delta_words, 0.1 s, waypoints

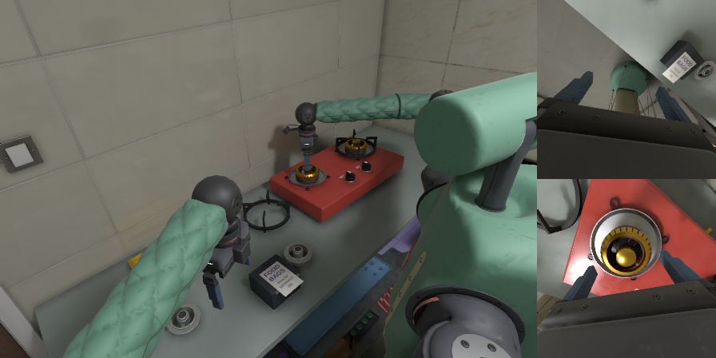R 111 692 1197, 0 100 0, 10 0 99, 110. L -116 544 462, 0 100 0, 40 0 91, 110. Base. Camera 863, -4 54 84, 100 7 0

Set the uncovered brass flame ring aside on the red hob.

R down 37 tipaway 0 L down 1 away 1 tipaway 0 B500499500
